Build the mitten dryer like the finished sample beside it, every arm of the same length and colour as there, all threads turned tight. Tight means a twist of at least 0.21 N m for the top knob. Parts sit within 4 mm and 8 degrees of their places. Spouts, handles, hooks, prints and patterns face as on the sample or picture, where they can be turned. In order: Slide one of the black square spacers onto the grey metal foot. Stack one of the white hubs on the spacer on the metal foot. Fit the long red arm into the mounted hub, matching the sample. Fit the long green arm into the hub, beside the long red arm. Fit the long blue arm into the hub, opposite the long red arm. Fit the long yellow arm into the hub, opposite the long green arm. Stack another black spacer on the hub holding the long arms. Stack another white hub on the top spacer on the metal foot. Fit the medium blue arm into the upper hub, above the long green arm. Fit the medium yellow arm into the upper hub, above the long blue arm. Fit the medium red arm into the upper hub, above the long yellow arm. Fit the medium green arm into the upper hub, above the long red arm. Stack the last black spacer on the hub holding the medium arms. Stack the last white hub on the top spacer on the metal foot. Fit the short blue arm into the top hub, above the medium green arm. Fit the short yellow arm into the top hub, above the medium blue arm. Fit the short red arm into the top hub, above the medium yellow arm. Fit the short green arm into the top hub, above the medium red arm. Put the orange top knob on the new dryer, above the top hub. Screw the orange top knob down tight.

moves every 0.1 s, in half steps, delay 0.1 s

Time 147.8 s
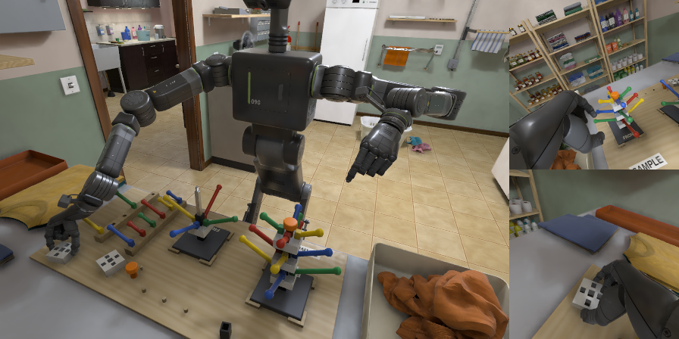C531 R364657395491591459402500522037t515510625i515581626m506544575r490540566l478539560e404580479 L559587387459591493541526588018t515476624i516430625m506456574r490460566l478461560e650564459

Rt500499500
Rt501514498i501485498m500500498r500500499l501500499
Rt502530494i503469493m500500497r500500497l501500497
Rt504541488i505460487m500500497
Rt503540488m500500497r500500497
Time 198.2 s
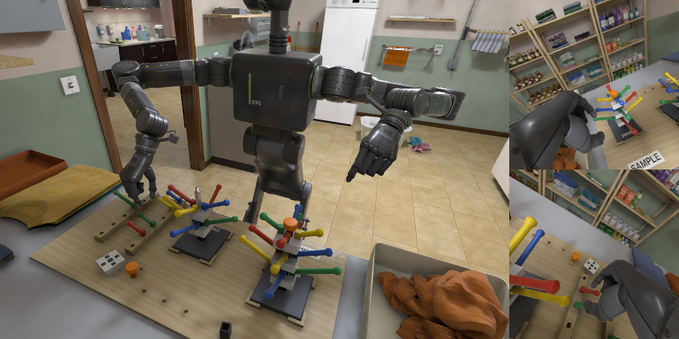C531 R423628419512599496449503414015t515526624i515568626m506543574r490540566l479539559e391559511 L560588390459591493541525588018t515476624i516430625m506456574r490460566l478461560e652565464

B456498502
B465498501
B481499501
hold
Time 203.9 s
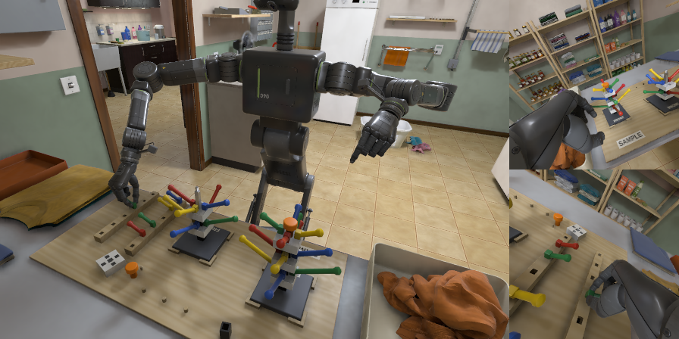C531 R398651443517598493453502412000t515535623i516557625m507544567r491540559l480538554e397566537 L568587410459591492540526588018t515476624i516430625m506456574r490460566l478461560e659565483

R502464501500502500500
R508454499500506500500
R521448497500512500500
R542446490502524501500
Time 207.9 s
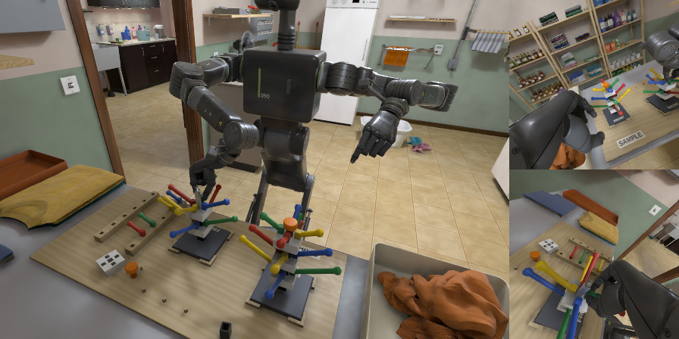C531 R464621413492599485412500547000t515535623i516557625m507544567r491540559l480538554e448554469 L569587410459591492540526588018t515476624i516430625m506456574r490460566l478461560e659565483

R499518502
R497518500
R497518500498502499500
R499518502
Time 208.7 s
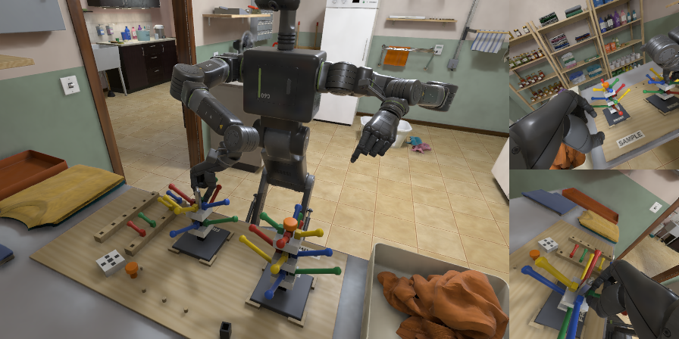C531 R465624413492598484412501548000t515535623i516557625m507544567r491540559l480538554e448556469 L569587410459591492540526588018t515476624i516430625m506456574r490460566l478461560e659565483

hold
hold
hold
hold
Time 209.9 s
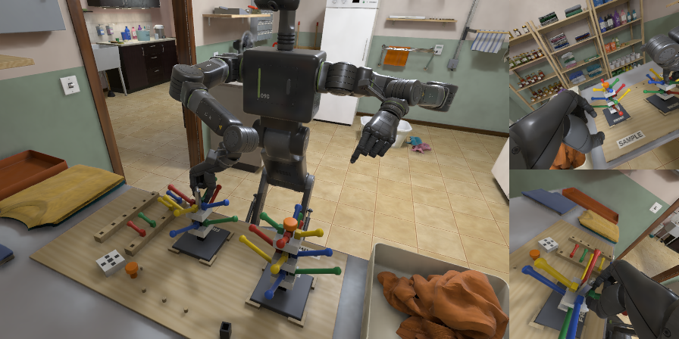C531 R464624412492598484412501548005t515533624i516561626m507544567r491540559l479538554e448556469 L569587410459591492540526588018t515476624i516430625m506456574r490460566l478461560e659565483

R501478506i500506499m500500505l500501504
R501468508i500505500r499501504
R502454507m500500505r499500504l500500503
R502444504m500500502r499501503l500500502
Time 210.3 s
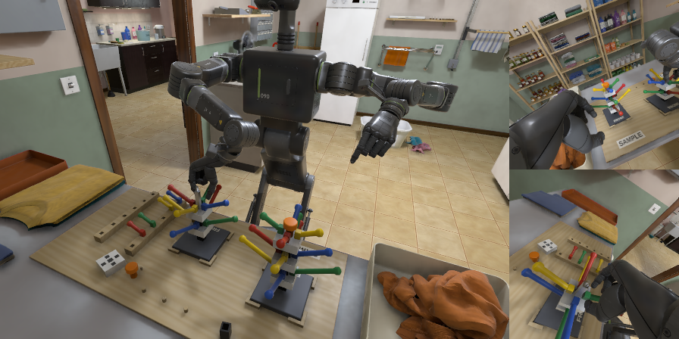C531 R465619413492598484412501548014t514526624i515568625m507543571r490541562l479539557e448554470 L569587410459591492540526588018t515476624i516430625m506456574r490460566l478461560e659565483

R498432490m500500502r500500502
R493428471t501500501r500500502l500501501
R487442450
R483466436
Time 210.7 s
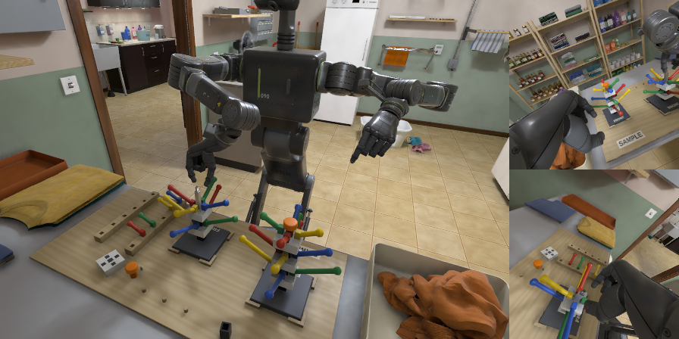C531 R464606409492598484412501548015t515526624i515568625m507543574r490541565l478539559e448547470 L568587410459591492540526588018t515476624i516430625m506456574r490460566l478461560e659565483

R481496435e562524478
R482516441e566544479 Le498502499
R486526457
R490522474
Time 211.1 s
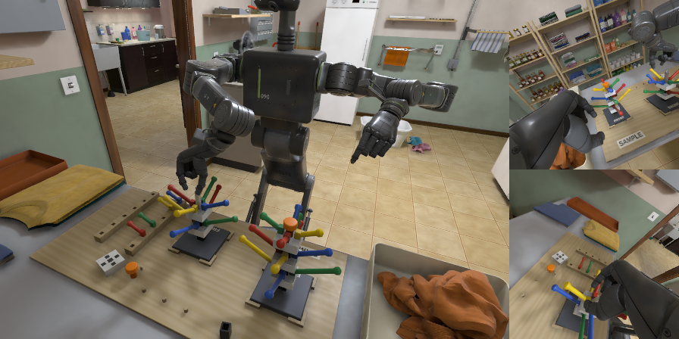C531 R461606397492599485412501548015t515526625i515568625m507543574r490541566l478539559e460551466 L569588410459591492540526588018t515476624i516430625m506456574r490460566l478461560e659565483

R495512488
hold
hold
hold
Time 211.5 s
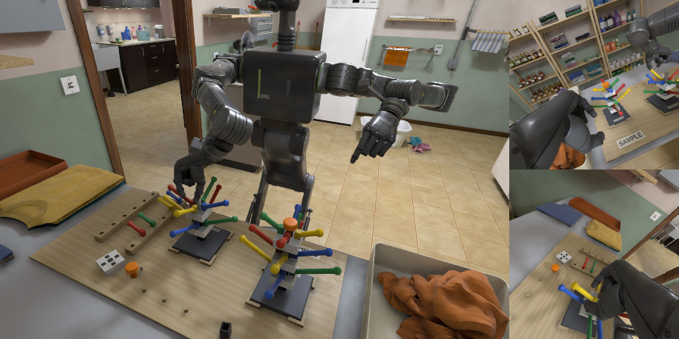C531 R460608394492598485412501548015t515526625i515568625m507543574r490541566l478539559e466555465 L569587410459591492540526588018t515476624i516430625m506456574r490460566l478461560e659565483

hold
R497498503
R498498506
hold
hold
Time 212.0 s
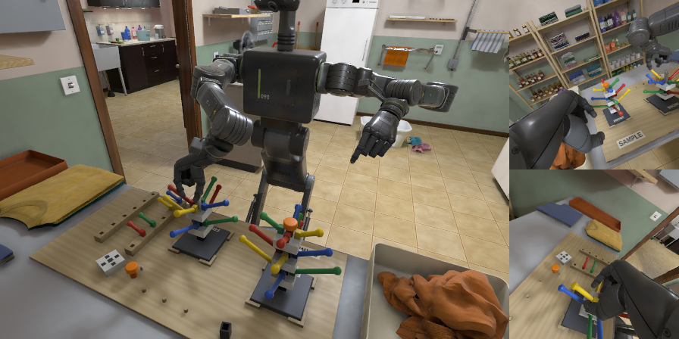C531 R460608394492598484412500548015t515526625i515568625m507543574r490541566l478539559e465554465 L569588410459591492540526588018t515476624i516430625m506456574r490460566l478461560e659565483

hold
B503500505
B512499518
B524498536
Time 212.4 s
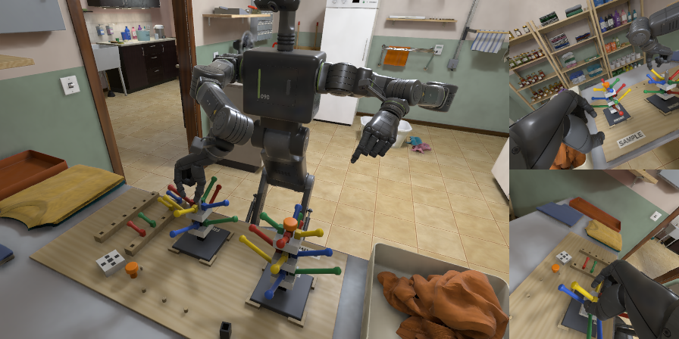C531 R461608393492598484412501547015t515526625i515568625m507543574r490541566l478539559e465554464 L569587410459591492539526588018t515476624i516430625m506456574r490460566l478461560e659565483

B534497552
B539497560
B540497560
R500498500 B535497553
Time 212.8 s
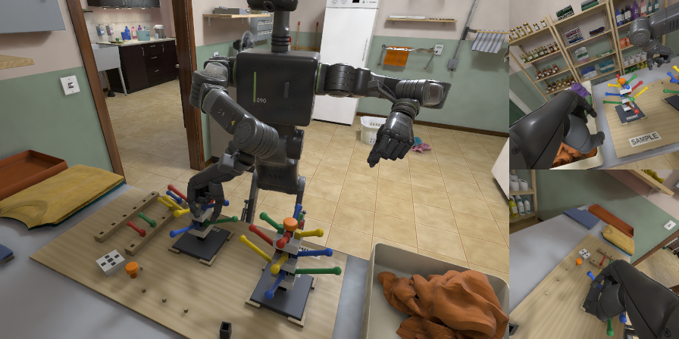C531 R475608371495598483406501533015t515526625i515568625m507543574r490541566l478539559e468555445 L580588404461591486525526593018t515476624i516430625m506456574r490460566l478461560e658565489

B525498539
B513499521
hold
hold
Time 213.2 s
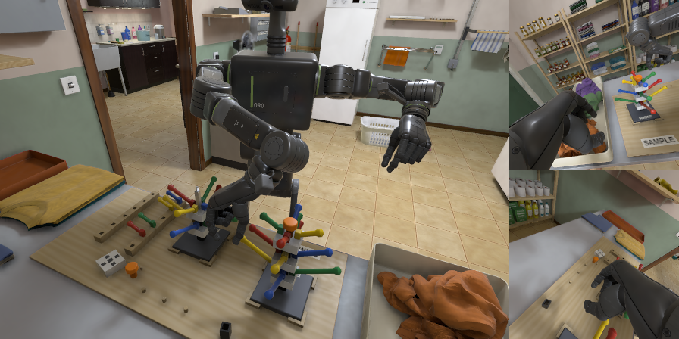C531 R487609357496598483403500524015t515526625i515568625m507543574r490541566l478539559e473554428 L587588401462591482516525595018t515476624i516430625m506456574r490460566l478461560e656566496

R495496506500500500500
hold
hold
hold
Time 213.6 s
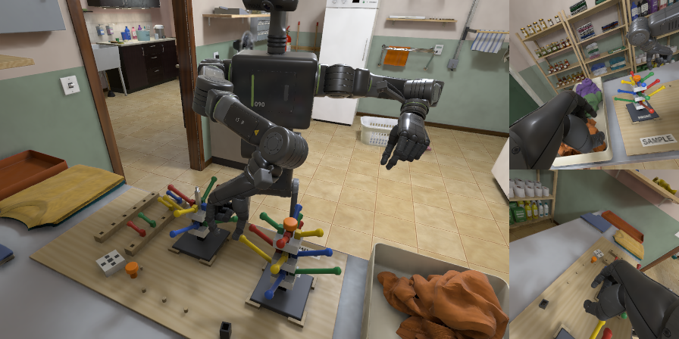C531 R486608359496598483403500524015t515526625i515568625m507543574r490541566l478539559e473554429 L587587402462591482516526595018t515476624i516430625m506456574r490460566l478461560e656565495

hold
hold
hold
R497504500500492500500t500496500i500503500 L494498501500514500500
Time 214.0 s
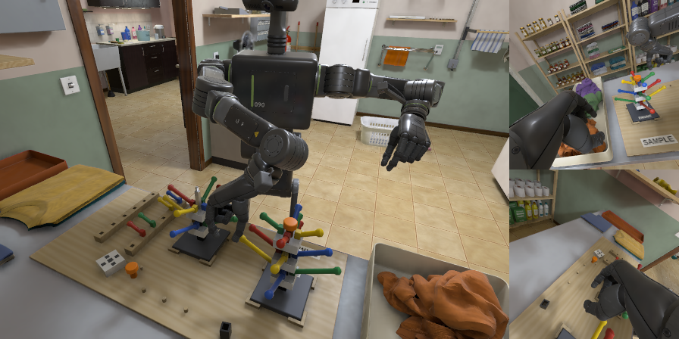C531 R486608359496598483403500524015t515526625i515568625m507543574r490541566l478539559e473554428 L587588402462591482517526595018t515476624i516430625m506456574r490460566l478461560e656565495

R497512495500482500500i500504500 L490498497500530500500
R497524485497466500500t500496500e464514496 L488496493500536500500
R496536476497450500500e446524499 L489496494498534499500
R496548471496436499500e432542501 L493496496498522499500
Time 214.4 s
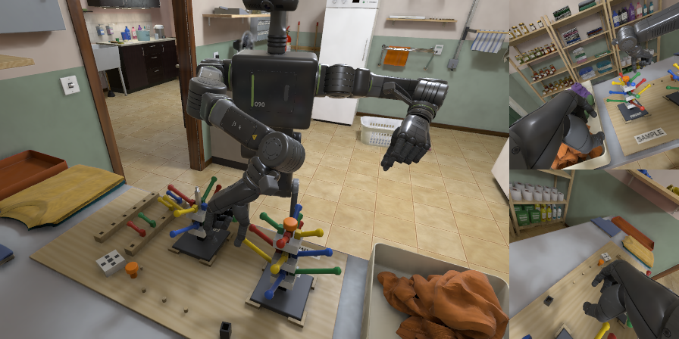C531 R486612356499598482400500507020t515522625i515572625m507543574r490541566l478539559e469555428 L585587401459591490534526590018t515476624i516430625m506456574r490460566l478461560e656564492

R494552466496430499500e431546505
R495552465494424498500 L497496503500502500500
R495552465494422498500
R495554465494424498500
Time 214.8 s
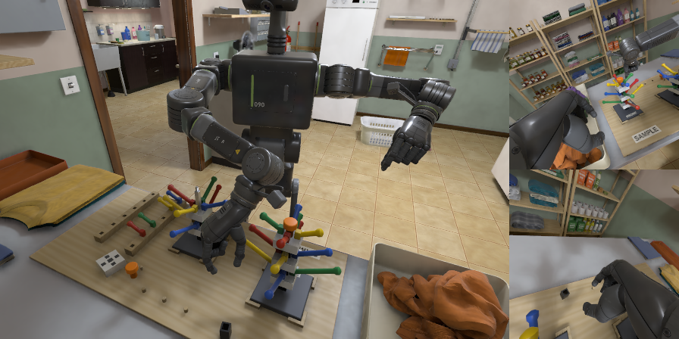C531 R486623349509598481409500458021t515522625i515572625m507543574r490541566l478539559e455564429 L585587400459591492541526588018t515476624i516430625m506456574r490460566l478461560e656563490

R496554463495424496500
R498554462495424496500e465526510
R495554462498424496500
R497552466498432496500
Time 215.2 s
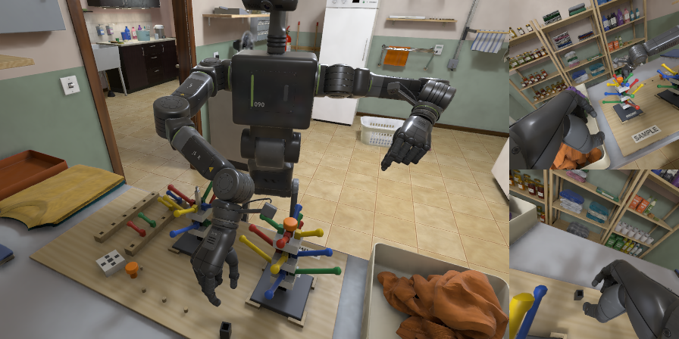C531 R486634341519597487444500417021t515522625i515572625m507543574r490541566l478539559e445570431 L585587400459591492541526588018t515476624i516430625m506456574r490460566l478461560e656563490

R496552471497444495500
R497548479495462496500
R496540489497478497500
R498528496498490499500
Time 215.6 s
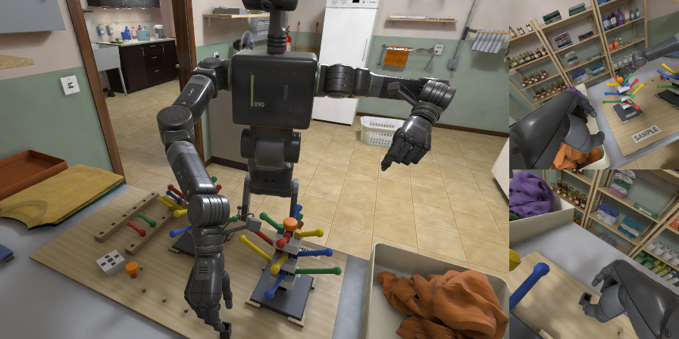C531 R486645336525597494477500403021t515522625i515572625m507543574r490541566l478539559e447577433 L585587400459591492541526588018t515476624i516430625m506456574r490460566l478461560e656563490

R498516499
hold
hold
hold
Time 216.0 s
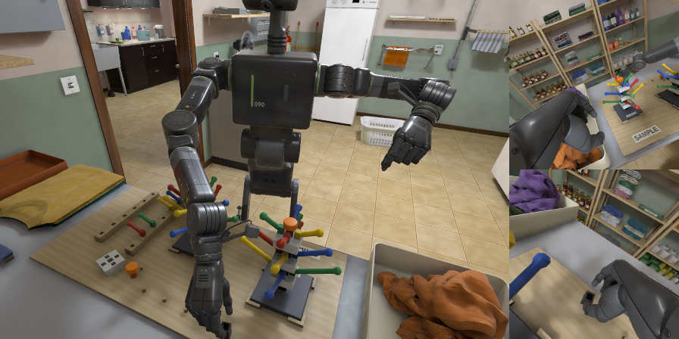C531 R486649336526597495479500402021t515522625i515572625m507543574r490541566l478539559e450580433 L585587400459591492541526588018t515476624i516430625m506456574r490460566l478461560e656563490

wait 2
R497502503t500507500i500495500
R497508503
R495516503t500507500
R497520503t500506500i500495500
R497518503t500505500i500495500
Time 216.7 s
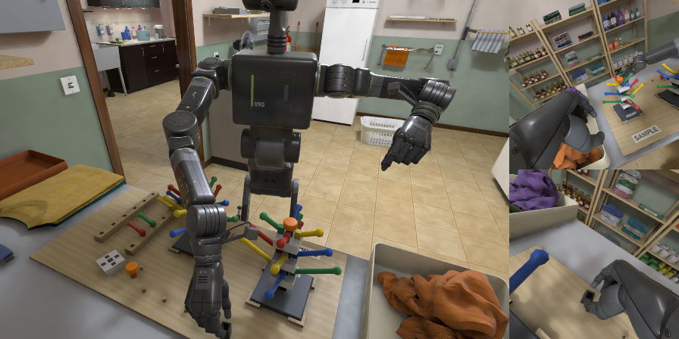C531 R486650336525597495479500402012t515528625i515568625m507543574r490541566l478539559e450581433 L585587400459591492541526588018t515476624i516430625m506456574r490460566l478461560e656563490

R497512503t500505500i500495500
R499504502499500502500t500501499i500499499
R499502502t501516495i502485495m500500499r500500499l500500499
Rt503530487i505472488m500500497r500500497l501500497
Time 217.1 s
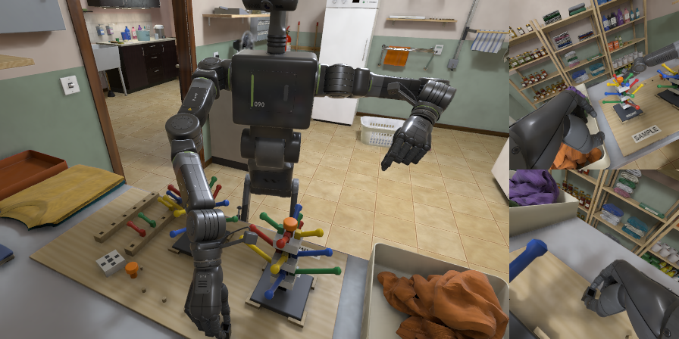C531 R485653336525597494479500402008t515531625i515565626m507543574r490541566l478539559e452583433 L585587400459591492541526588018t515476624i516430625m506456574r490460566l478461560e656563490

Rt505539480i507463481
Rm500500497r500500497
Rm500500497r500500497l501501498
Rm500500497l501501498
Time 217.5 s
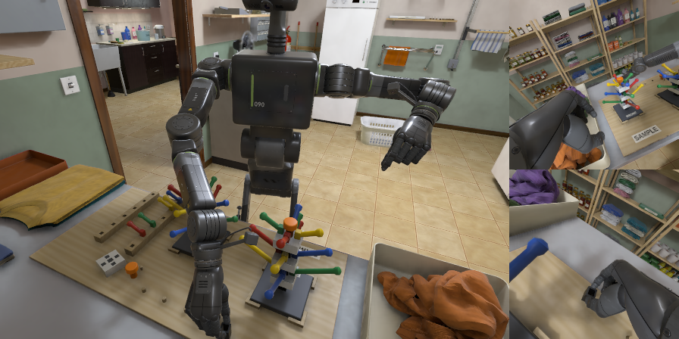C531 R485654336525597494479500402004t516534624i515563625m507544571r490540563l479539557e452583433 L585587400459591492541526588018t515476624i516430625m506456574r490460566l478461560e656563490

Rt504536481m500500497r500500497l500500498
Rm500500497l500500498
Rr500501498l501498500
hold
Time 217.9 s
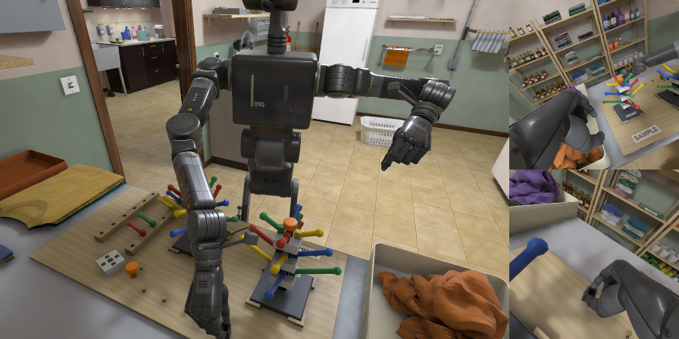C531 R485654336525597494479500402004t516534624i516563625m507544567r490540559l479540554e452583433 L585587401459591492541526588018t515476624i516430625m506456574r490460566l478461560e656563490

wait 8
R499492502
R497484503
R498470506
R497458510
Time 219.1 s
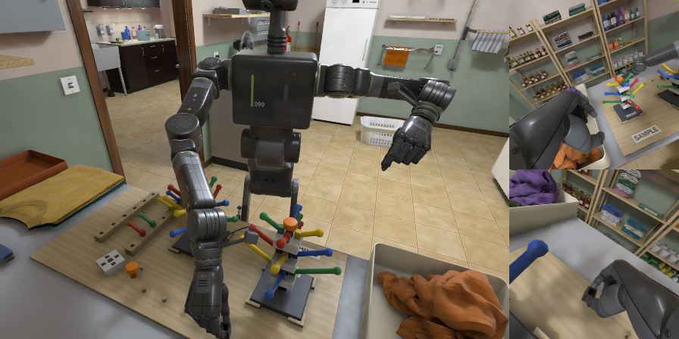C531 R485652336525597494479499402004t515534624i516563625m507544566r490541559l480538554e451582433 L585587400459591492541526588018t515476624i516430625m506456574r490460566l478461560e656563490

R491446524500502500500e442464504
R485436540500504500500e423452509
R479430563501506498500e405448520
R473426579501506498500e402450531
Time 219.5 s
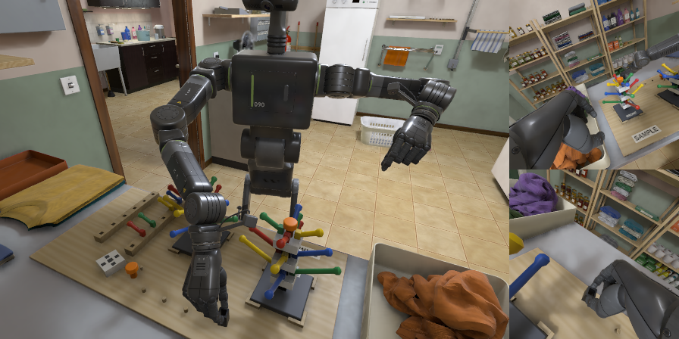C531 R484643340524597494478499403004t515534624i516563625m507544566r490541559l480538554e439576434 L585587400459591492541526588018t515476624i516430625m506456574r490460566l478461560e656563490

R471426588501506498500e404452540
R470424592500508500500
R471424595501508498500
R471422595501508498500
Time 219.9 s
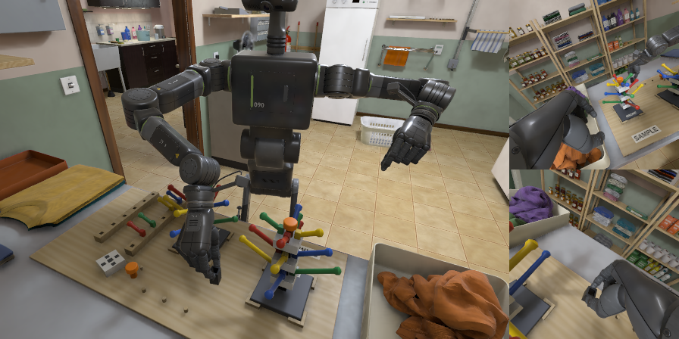C531 R478628357524597492473499404004t515534624i516563625m507544566r490541559l480538554e420566442 L585587401459591492541526588018t515476624i516430625m506456574r490460566l478461560e656564490

R470426592503506500500
R469424591502506501500e446454549
R468426593503508500500
R468430595503508500500
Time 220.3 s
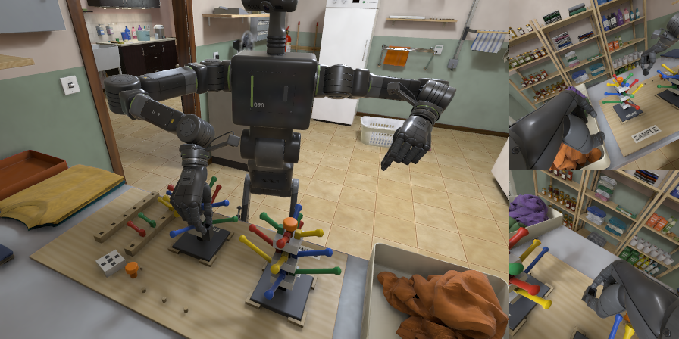C531 R472612375524597490467499405004t515534624i516563625m507544566r490541559l480538554e406558452 L585587401459591492541526588018t515476624i516430625m506456574r490460566l478461560e656564490

R468438598503508500500
R468446598502508501500
R470462592503508500500
R475478578501506498500e467488556
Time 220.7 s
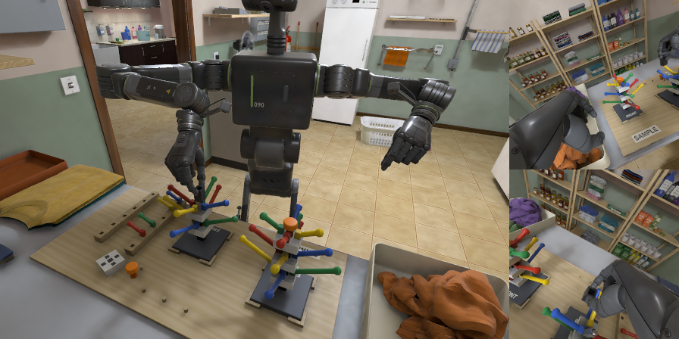C531 R466600395523597489461499408004t515534624i516563625m507544566r490541559l480538554e396552465 L585587401459591492541526588018t515476624i516430625m506456574r490460566l478461560e656564490

R481496554
R487508531502502501500
R494514513
R497512503
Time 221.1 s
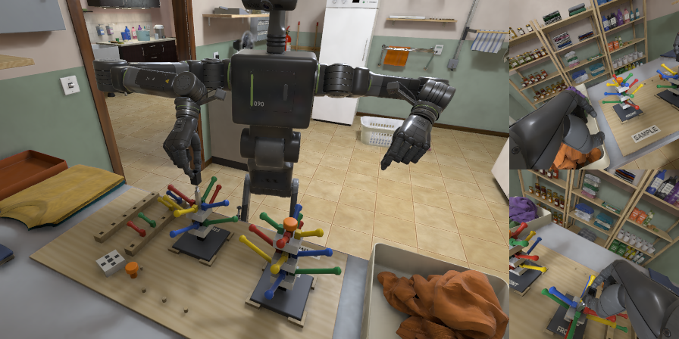C531 R462598407523597488458499409004t515534624i516563625m507544566r490541559l480538554e391551473 L585587401459591492541526588018t515476624i516430625m506456574r490460566l478461560e656563490

L498498499
hold
hold
hold
hold
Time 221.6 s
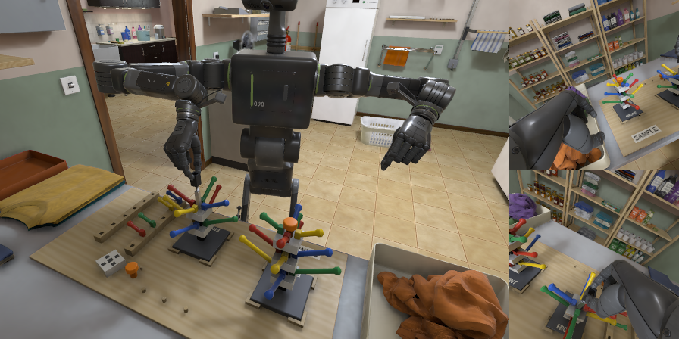C531 R462600408523597489458499409004t515534624i516563625m507544566r490541559l480538554e391552473 L585587401459591492541526588018t515476624i516430625m506456574r490460566l478461560e656563490

R498500499
R500500497
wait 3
R497500500
R497502503498502499500
R499506504
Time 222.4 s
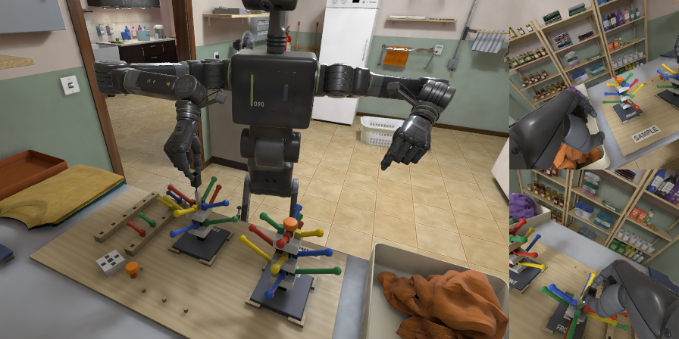C531 R462600407523597489458499409004t515534624i516563625m507544566r490541559l480538554e391552473 L585587401459591492541526588018t515476624i516430625m506456574r490460566l478461560e656563490

R499510504499502502500
R500514503499502502500
R500518503
R499522502
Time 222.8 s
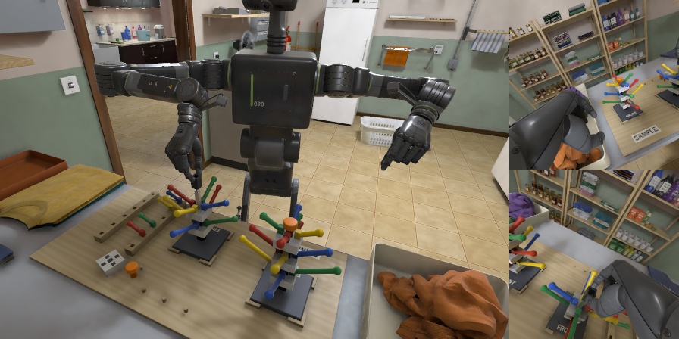C531 R462602408523597487457498410004t515534624i516563625m507544566r490541559l480538554e391553473 L585587401459591492541526588018t515476624i516430625m506456574r490460566l478461560e656563490

R497524500
R497530500
R497538500
R498546499e504518495
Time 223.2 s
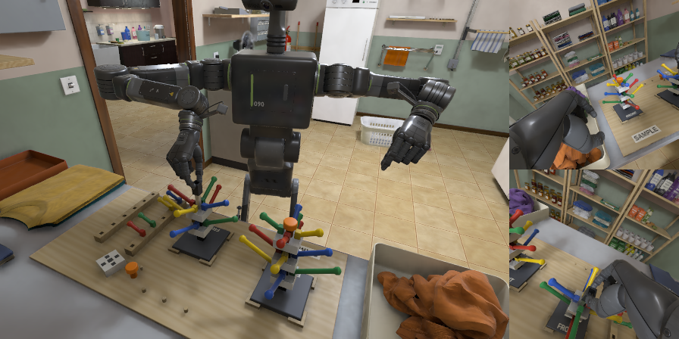C531 R462608408522597487457498410004t515534624i516563625m507544566r490541559l480538554e391556473 L585587401459591492541526588018t515476624i516430625m506456574r490460566l478461560e656563490

R498550499e505518494
R500544500
R499532502
R497518500
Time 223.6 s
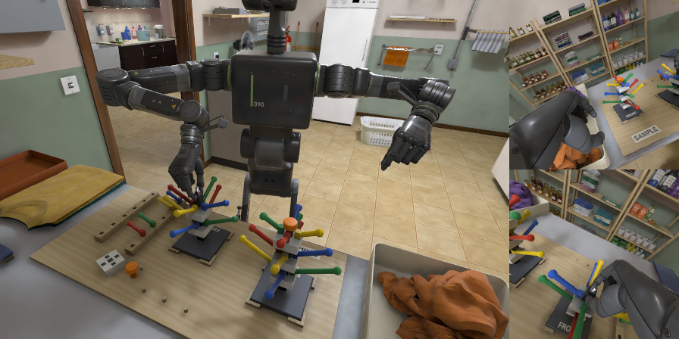C531 R462618408522597488457498410004t515534624i516563625m507544566r490541559l480538554e392560472 L585587401459591492541526588018t515476624i516430625m506456574r490460566l478461560e656563490

R498510499
hold
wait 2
R497500500t502519493i503480493l499500500
R497502500t500499500i500499500l500500501
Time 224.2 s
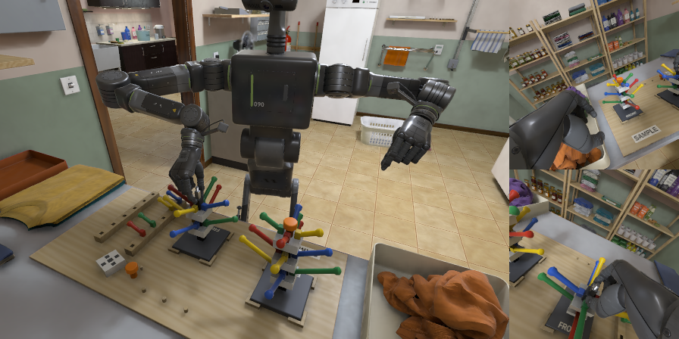C531 R462620408522597487457498410004t515534624i516563625m507544566r490541559l480538554e392562472 L585587401459591492541526588018t515476624i516430625m506456574r490460566l478461560e656563490

Ri500501500l501500500
Rt500499500i500502500l501500500
R500500500t500499500i500502500
R500498500t500498500i500502500
R497494500t500489500i500509500m500500502r500500502l500500501
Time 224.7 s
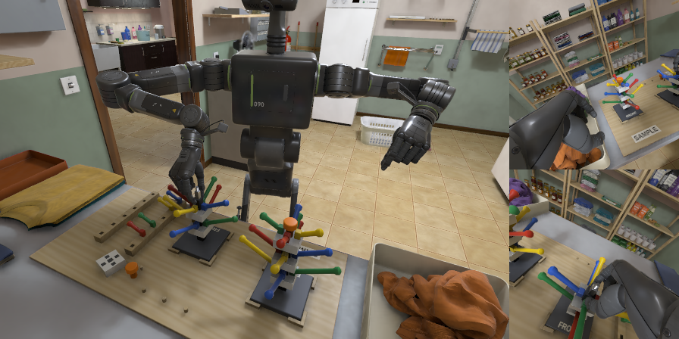C531 R462620408522597487457498410008t515532624i515566625m507544566r490541559l479538554e392562472 L585587401459591492541526588018t515476624i516430625m506456574r490460566l478461560e656563490

R494488501t500484500i500514500m500500505r500498503l500500502
R492480504t500481500i500518500m499500506r500498504l500501504
R485472506t500481500i500518500m499500505r500498503
R475464502500496500500i500511500m500500503r500500502l500501503
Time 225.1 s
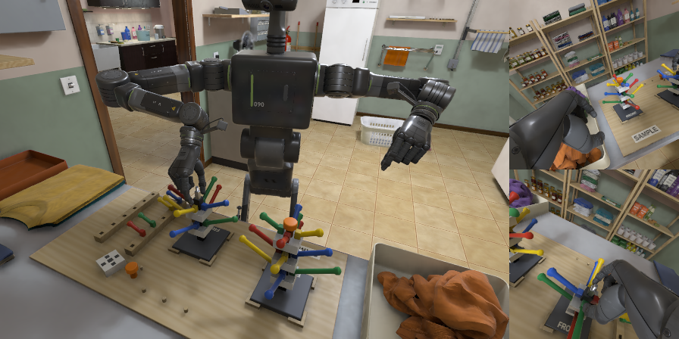C531 R462618409523597487457498410029t515517624i515580625m507543570r490540562l479538556e391561473 L585587401459591492541526588018t515476624i516430625m506456574r490460566l478461560e656563490

R467460496502490501500i500504500m500500502r500500502
R455464479502478504500
R445472460502466507500m500500501r500500502
R436488445504456508500
